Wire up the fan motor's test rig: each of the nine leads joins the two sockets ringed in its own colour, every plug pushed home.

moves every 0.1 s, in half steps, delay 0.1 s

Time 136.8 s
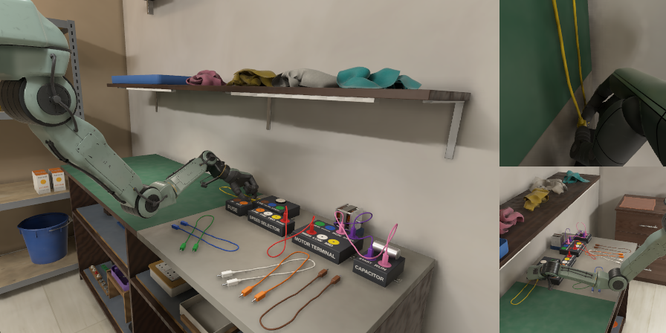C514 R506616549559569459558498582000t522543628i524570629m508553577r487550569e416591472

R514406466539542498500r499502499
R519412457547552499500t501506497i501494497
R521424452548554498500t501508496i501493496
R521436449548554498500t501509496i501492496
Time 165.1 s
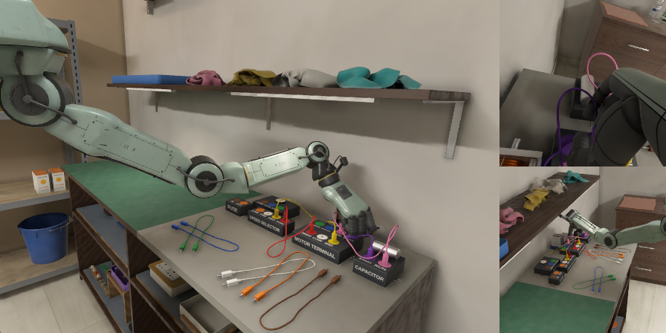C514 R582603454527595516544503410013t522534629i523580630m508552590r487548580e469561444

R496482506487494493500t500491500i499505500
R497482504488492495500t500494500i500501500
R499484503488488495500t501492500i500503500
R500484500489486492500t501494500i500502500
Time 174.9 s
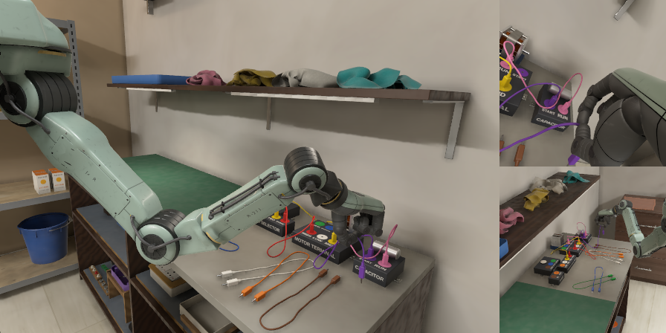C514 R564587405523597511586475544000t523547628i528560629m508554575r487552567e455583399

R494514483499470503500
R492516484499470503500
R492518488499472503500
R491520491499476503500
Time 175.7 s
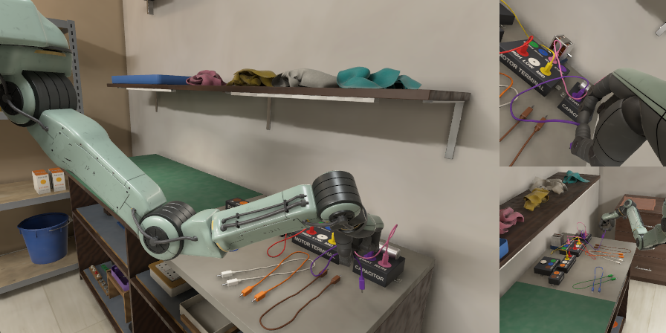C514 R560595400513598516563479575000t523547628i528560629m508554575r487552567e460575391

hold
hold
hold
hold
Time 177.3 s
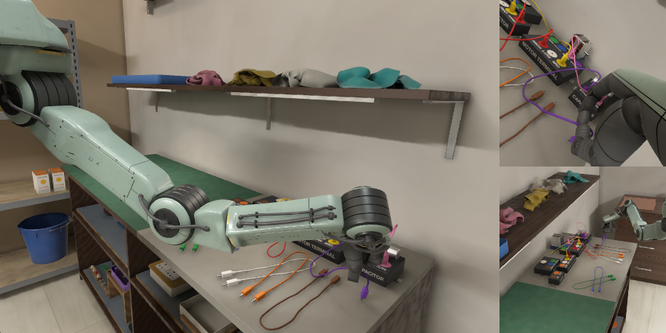C514 R561601395508599515548483586000t523547628i528560629m508554575r487552567e466564386

R479522515498494501500
R479524513498496501500
R480526510498496501500
R481524512498496501500
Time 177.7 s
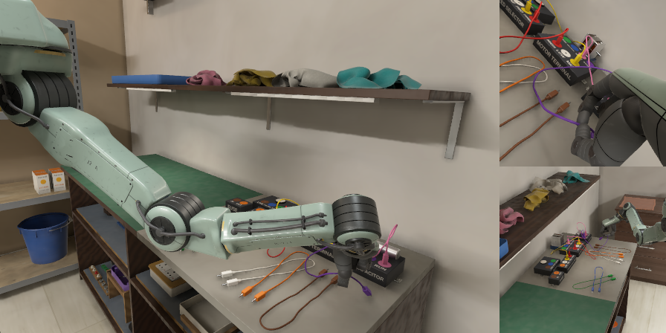C514 R556607398506599513544485589000t523547628i528560629m508554575r487552567e464569388

R481524512
R481524512500498500500
R483524511500496500500
R485522510
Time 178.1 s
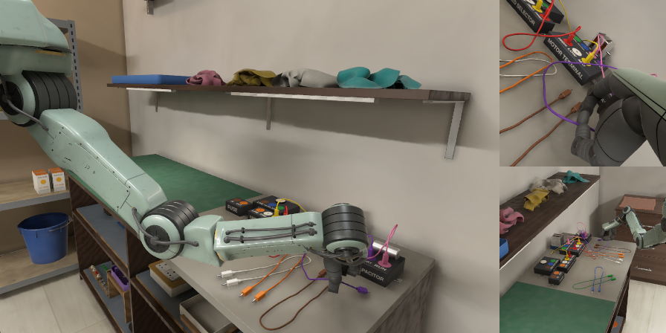C514 R552612401506599513542486590000t523547628i528560629m508554575r487552567e460574390

R484520508
R484518508
R486516507
R486516507
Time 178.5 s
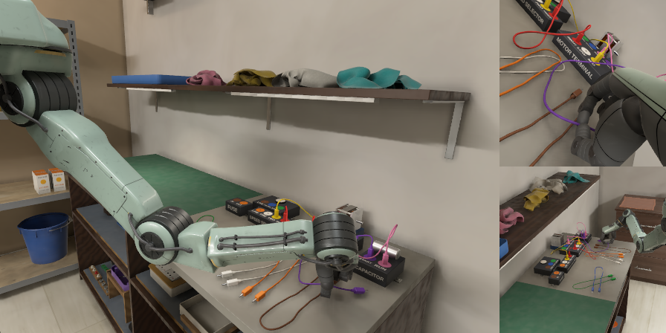C514 R549617402506599513541486590000t523547628i528560629m508554575r487552567e457579392

R487514506
R490510507i499492495
Rt500505497i498496497m500500503r500499503
R498502501t499496500i497507500m500499507r500497507
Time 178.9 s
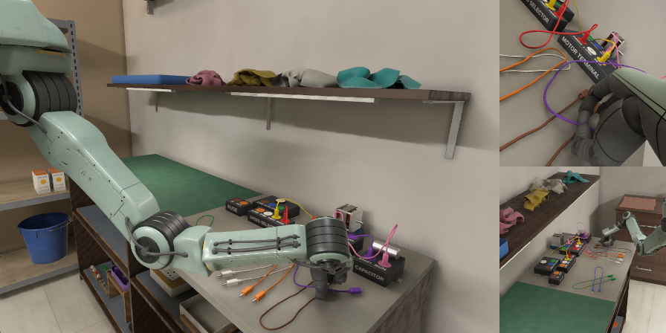C514 R546619404506599513541486590000t523547628i528560629m508554575r487552567e454582393

Rt499489502i497515501m500497510r500499509
Rt500488501i498517501m500499507r500499507
Rt500490501i498513501r500499506
Rt500497500i499505501m500501505
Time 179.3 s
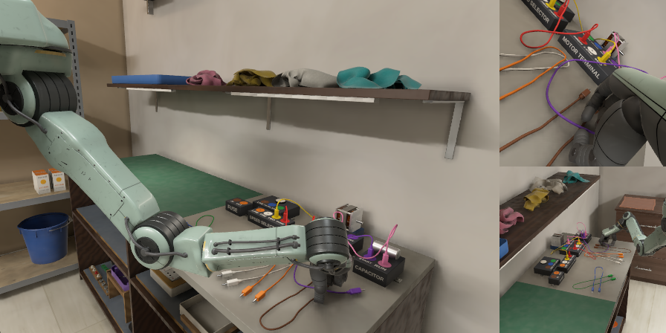C514 R546619404506599513541486590008t522537629i524576630m508552585r487550576e454582393

Ri499500500
R500498500i500498500r500500501
R500488500
R500476500
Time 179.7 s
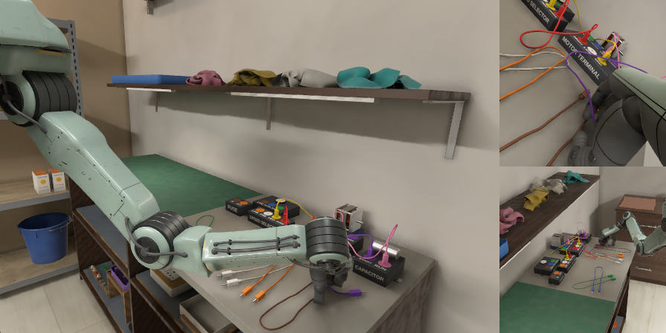C514 R546619404506599513541486590011t522535629i523578631m508552589r487548579e454582393

R500462500
R498458501
R500472500
hold
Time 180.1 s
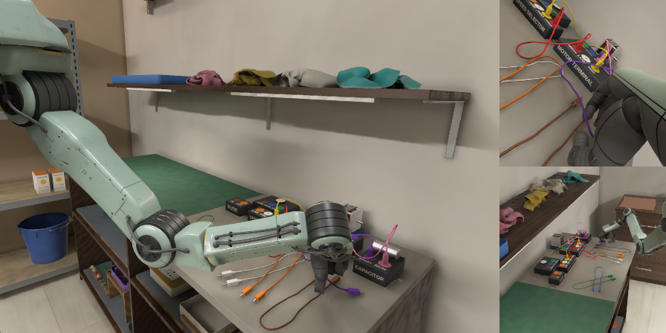C514 R546611404506599513541486590010t522535629i523577631m508552589r487549580e455581393

hold
hold
hold
R500500504t500498500i500502500
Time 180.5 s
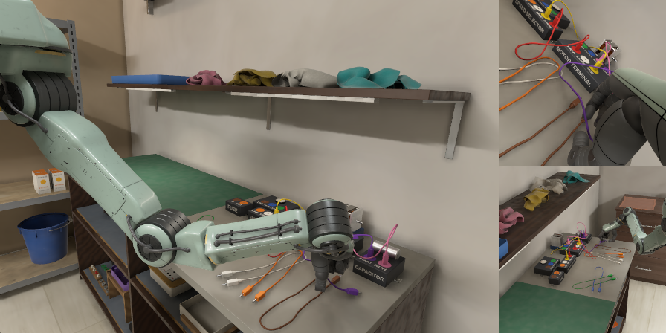C514 R546611404506599513541486590010t522535629i523577631m508552589r487549580e456580392

R503502510
R506502513t500495500i499505500
R506498513t500495500
R505488511
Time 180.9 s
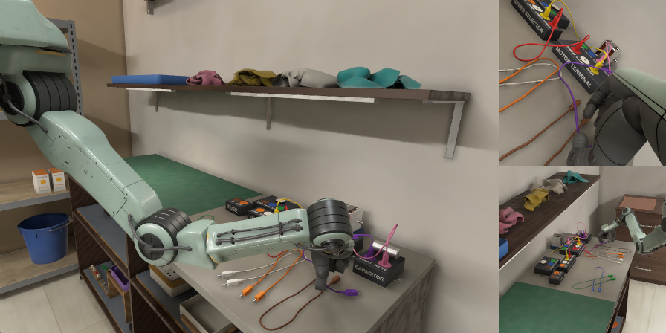C514 R547611406506599513541486590015t522532629i523581631m508552589r487549580e456580393

R504480509
R503468505i500501500
R499460503
R498472501
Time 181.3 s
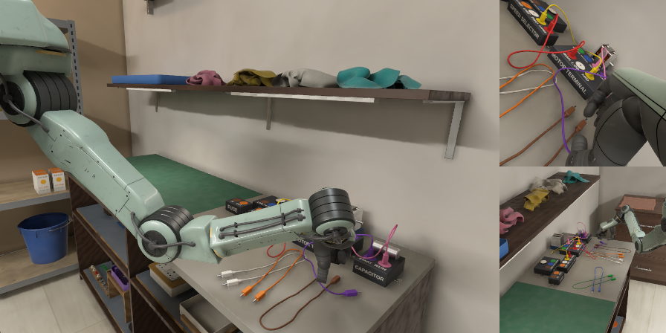C514 R548606407506599513541486590019t522529629i523583631m508552589r487549580e458579394

hold
hold
hold
R501482497496492487500t500502500i500498500
R504468496492484470500t500505500i500495500
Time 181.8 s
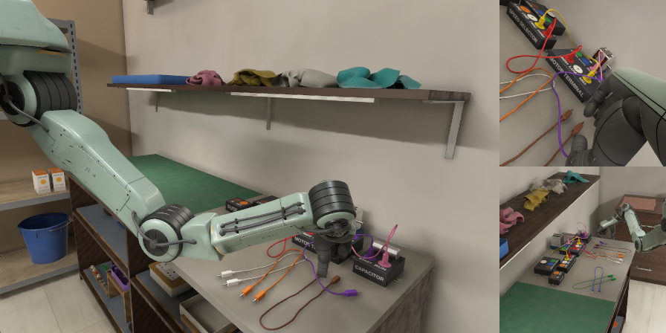C514 R548603407506599513541486590019t522529629i523583631m508552589r487549580e458578394

R509478491489476456500
R515500486486470445500i500496500
R517516485484468441500t500502500i500498500
R513528487484468441500
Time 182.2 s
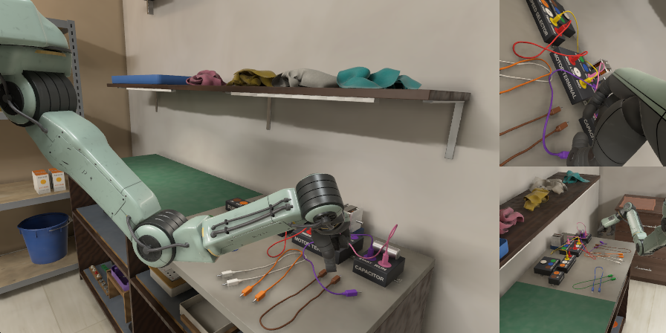C514 R551599405535593508520484597012t522534629i523579631m508552589r487549580e454582394

R510534488485468443500t500499499i500497499
R506536490486470445500t500498500i500499500
R507540492488476454500t500499499i500499499
R506544495492484466500t500501500i500501500
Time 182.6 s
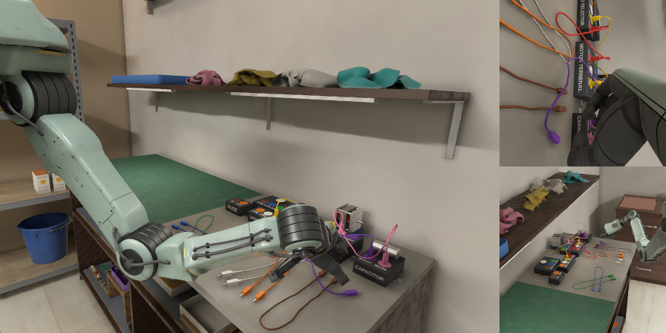C514 R555605403570571511491494599011t522534628i523576631m508552589r487549580e445590394

R503530496496492482500t500502500
hold
hold
R531502504500496500500
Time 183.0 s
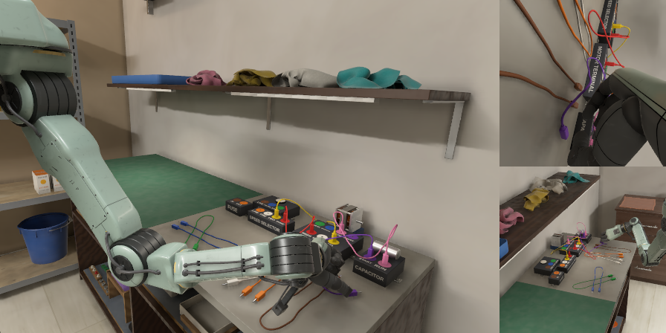C514 R556611402579559514483500598011t522535629i524577630m508552589r487549580e441593394

R561506510499494498500
R561520510499494498500
R542532508
R522532504
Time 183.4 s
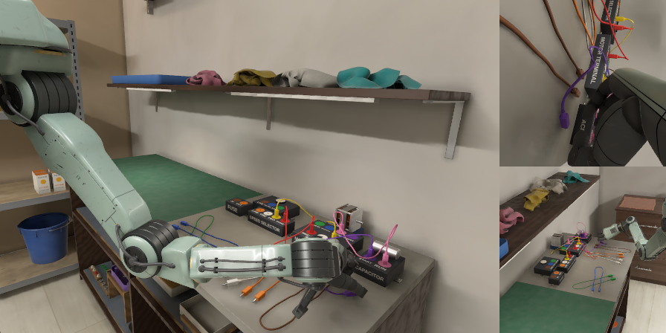C514 R566613403579558517479500598010t522535629i524577630m508552589r487549580e450586393

R505526502
R490516498
R479506495
R475500495
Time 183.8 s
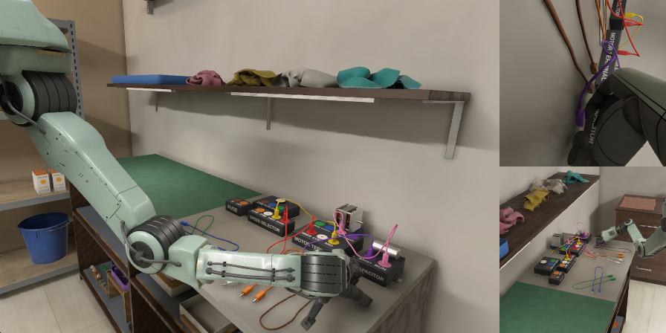C514 R568619404579558517479500598010t522535629i524577630m508552589r487549580e451585393

R476500496t500501500i500498500
R486504498i500499500
R497506499t501504499i501496499m500500498r500500498
Rt501507497i501493497m500500496r500500496
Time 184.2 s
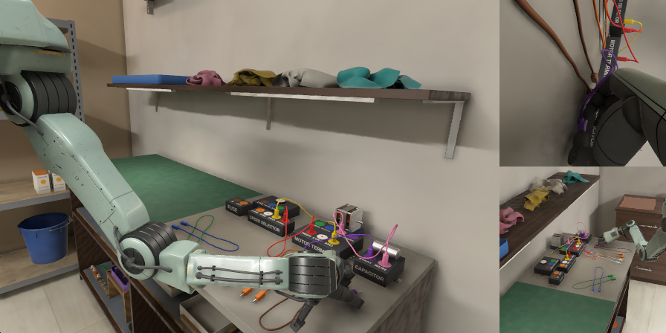C514 R564619403580558517479500598009t522536629i523576631m508552589r487549580e447588393

Rt501510496i502491496
Ri502492497m500500496r500500496
Rt500506498m500500496r500500497
Ri501494498m500500496r500500497
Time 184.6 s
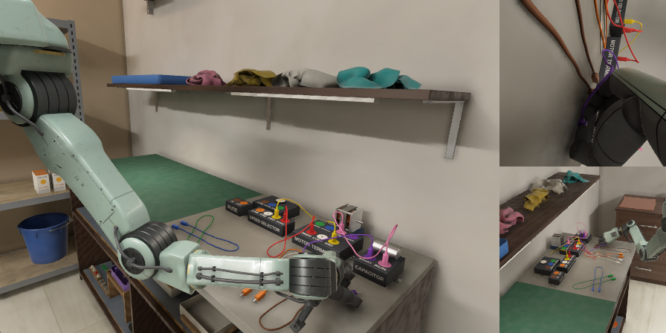C514 R564619403579558517479500598000t523543626i525570628m508552585r487549576e448588393

Rt501506498i501493497m500500496r500501497
Rt501507498i501492497m500500496r500501497
Rr500501497
Ri501492497m500500497r500501497
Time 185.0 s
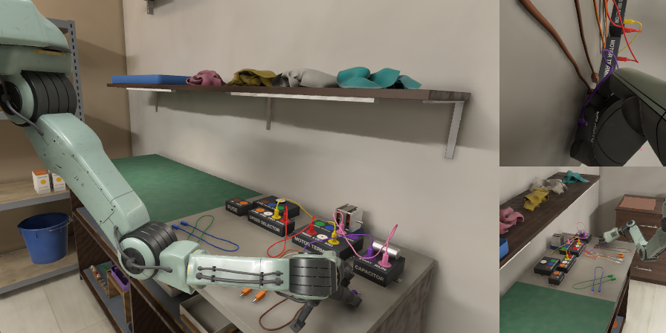C514 R564619403579558517479500598000t523543627i525570629m508552580r487549572e448588393

Rt501508497i502491496m500501497r500501497
hold
R501498502t501510496i502489495m500502499r500501499
R502472508504506504500t501512495i502487494
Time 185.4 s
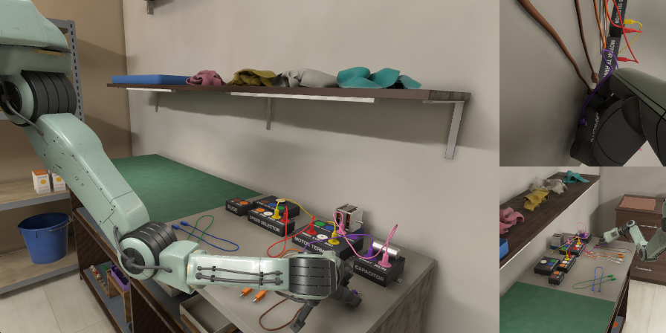C514 R564619403579558517479500598000t523544627i525570630m508553576r487551568e448588393

R506440517510514511500t501513494
R509430527516524519500t501509496i501490495m500500499r500501499
R513434534524534526500t501505498i501494497
R514444538528540529500t501506498
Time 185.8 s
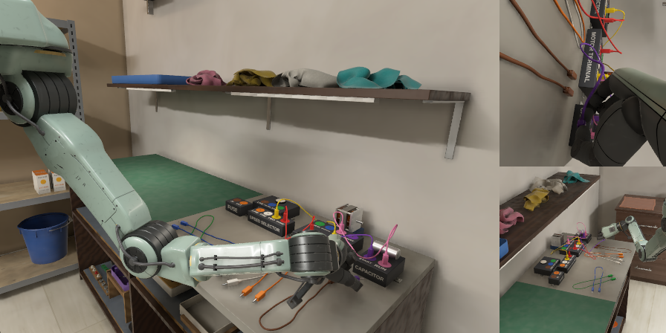C514 R565609406576564513490491599000t522544628i525570631m508554576r487551568e448588394

R515454539530540528500
R516460541530540528500t501508497i501492496
R516462541529542530500t501509496i501490495
R516466541529542530500t502510495i502489494
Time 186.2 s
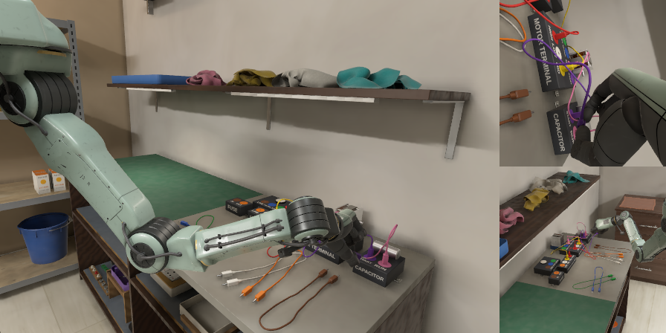C514 R568599414563578507524472593000t522544628i525570631m508554575r487552567e450588399

R518470540530542530500t502512494i502488493
R518472540530544530500t502513493i502487492
R516476541530544530500i502487492
R516480541531544531500
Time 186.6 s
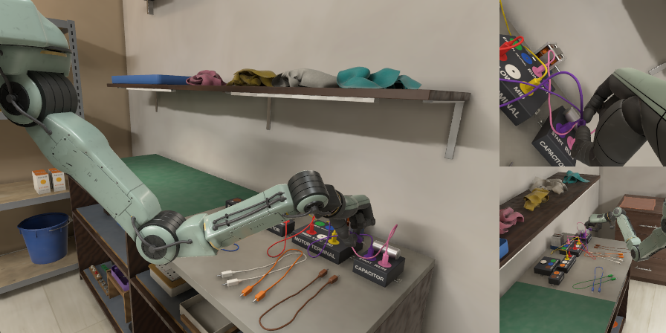C514 R571592423545589509560463571000t522544628i524570631m508554575r487552567e453586405

R519482542531544531500
R520484544531544531500
R519488542531544531500
R520490544531546531500
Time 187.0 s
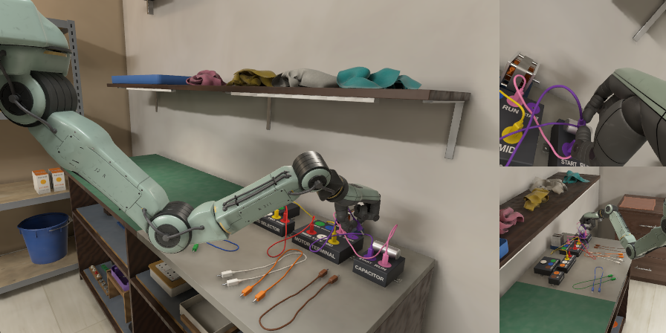C514 R574589433526595519587468537000t522544628i524570631m508554575r487552567e458582411

R519494547532546533500
R519500551532546533500
R521508555533550535500
R523522555534552537500
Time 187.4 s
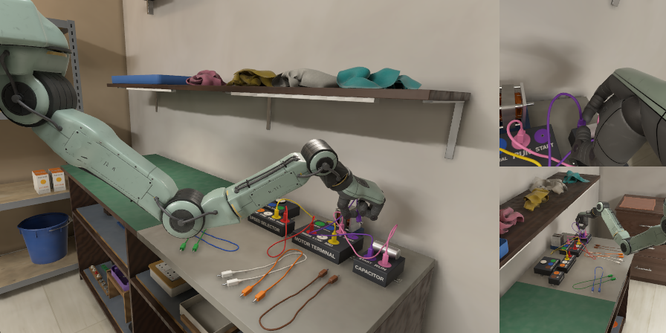C514 R578588444512593536599488498000t522544628i524570631m508554575r487552567e463576418

R522540554536550536500
R515556544532546533500
R509566527524536526500
R504556513514522515500
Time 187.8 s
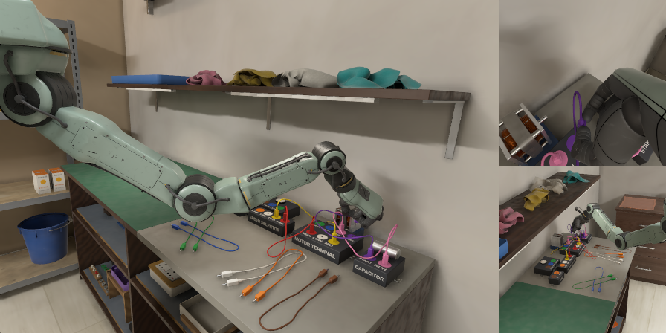C514 R582596457504583556590521463000t522544628i524570631m508554575r487552567e468569424

R502528504507510505500
hold
Rt502510495i502489494
Rt501506498i501493497
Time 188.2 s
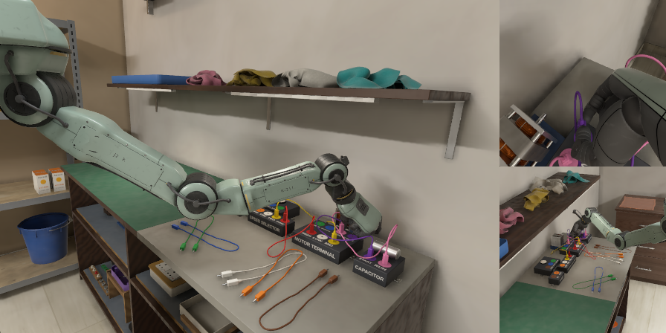C514 R583603458505578562584530456000t522544628i524570631m508554575r487552567e468568425

hold
R498500501497500495500
R495498503494500487500
R493498504490500480500
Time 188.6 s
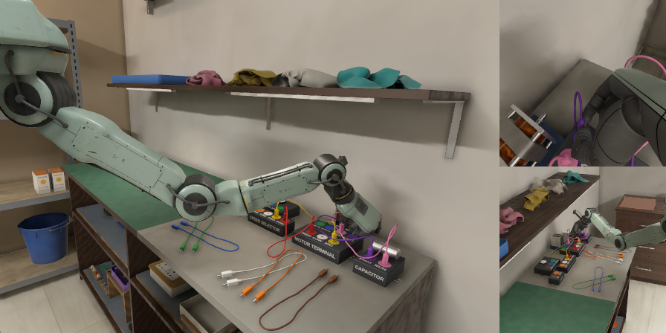C514 R583603458507579560585527455000t522543628i524570631m508554575r487552567e468569425

R493498504488500472500
R491500504488500472500t502508497i502491496
R491500504489502474500t502509496i502490495
R493500504493502481500
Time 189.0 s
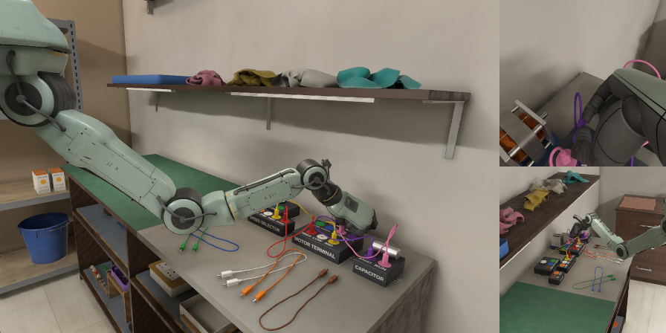C514 R582603459523581553588506454000t522543628i524569631m508554575r487552567e459580427

R496504502496500491500t502510496
R500506500t501507497i501493496
R500510500
R500510500
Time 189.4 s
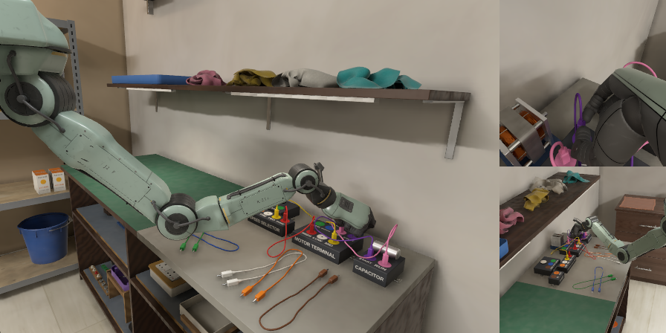C514 R581604459528582551588499453000t522543628i524569631m508554575r487552567e455584428

R498508501
R498506501
hold
Ri501492496
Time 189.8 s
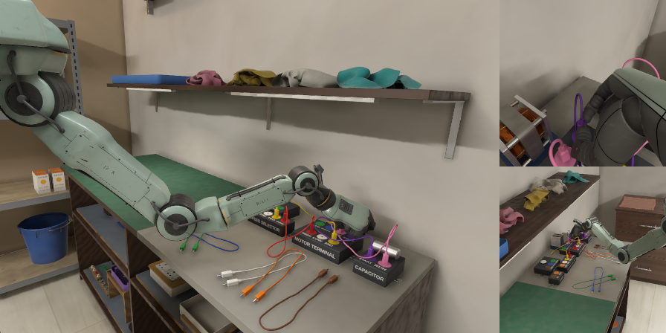C514 R581605459528581551588499453000t522544628i524570631m508554575r487552567e455584427

Rt502509496i502490495r500500501
R500502500t502510495i502489494
Rt502512494i503488493
Rt502513494i503486493
Rt502515493i503485492
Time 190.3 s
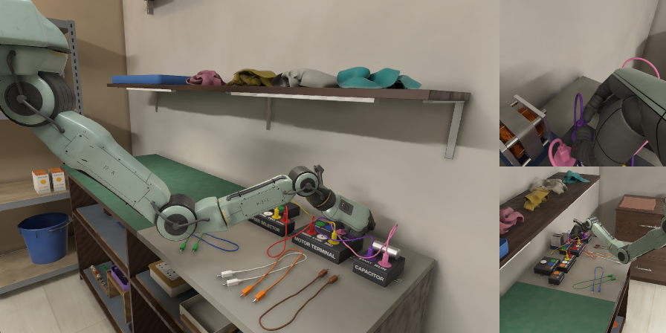C514 R581605459528582551588499453000t522544628i525570631m508554575r487552568e455584427

Rt502511495i501489494r500500499
R501504502t501511495
R498508501t502512494i500487493
R498512501t502515493i501485491
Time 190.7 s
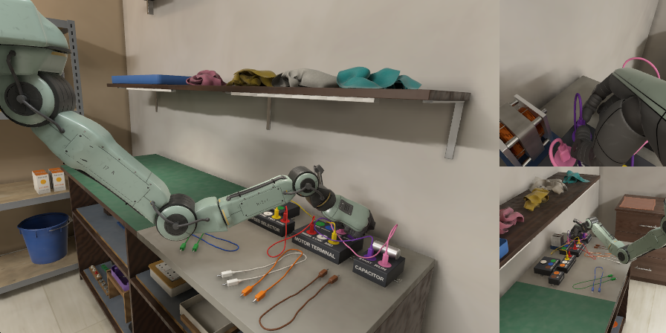C514 R581605459528581551588499453000t522544628i526569631m508554575r487552567e455584427

R498516501498500501500t503518491i503482489
R498516501t503520489i504480487r500500501
R496520502t504523487i505477485
R496524502t504525485i506475483
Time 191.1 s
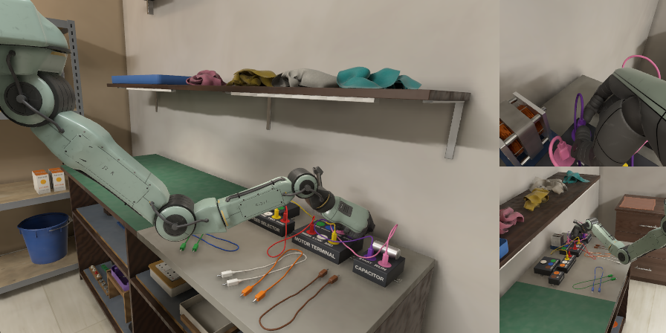C514 R581607459529582550588498453000t522544628i525570631m508554575r487552567e454585427

R497526504t504526484i505474482
R497528504
hold
hold
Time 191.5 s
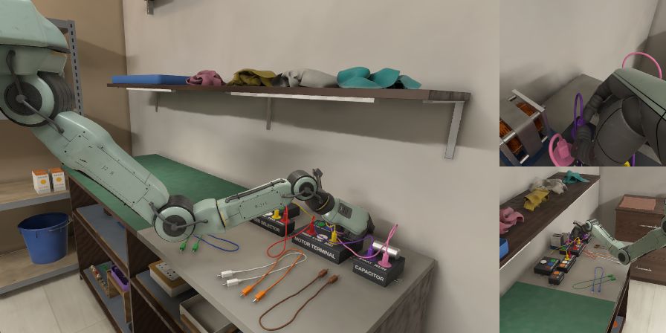C514 R581608459529581550588498453000t522544628i525570631m508554575r487552568e454585428

R498510501t504524485i505476483m500500501r500499500
R499502498t502516492i503484490m500499506r500498504
R499500498t501504498i501495497m500499510r500497508
R497496499t500498500i500501499m500499513r500499507
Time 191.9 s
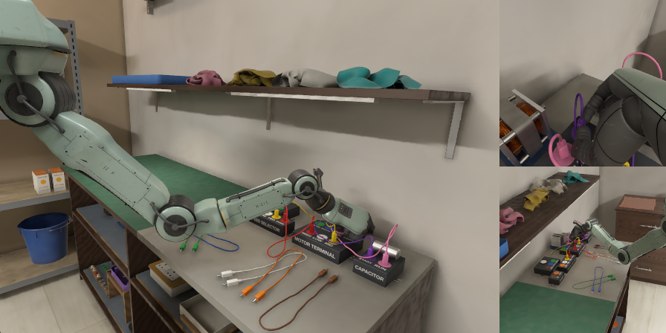C514 R581608459528582550588498453000t522544628i524570631m508553579r487550570e454585428

R486470494t500494500i499505499m500498506r500499507
R470442490499500498500t500489501i498508499m500500505r500499505
R444428490491496500500t500491501i499507499r500499504
R421432495481492503500t500496501i499503500
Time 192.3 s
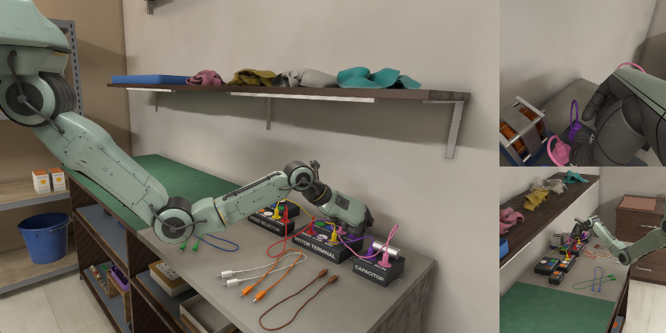C514 R577600457528582549588498453008t522537629i523576630m508552588r487549579e453586427

R403444499472488503500
R391458501466484504500t500501500i500498500
R384468505460482504500
R380476506455480504500
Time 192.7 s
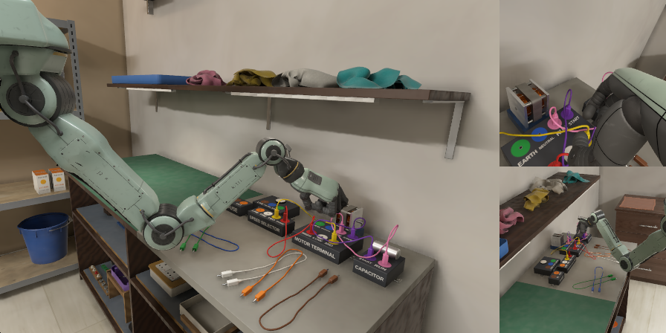C514 R554588456524592532592489463011t522535629i523578631m508553590r487549580e446592429

R379486509452478506500
R379492509447478506500
R377500510445478507500
R377506513444478508500
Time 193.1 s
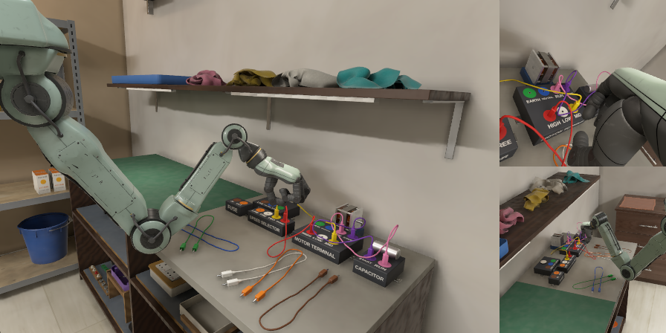C514 R527586457519598499597481484011t522535629i523577630m508553590r487549580e434598435

R377510513444476508500
R378516512445476507500
R377522510445478507500
R377528510447480506500
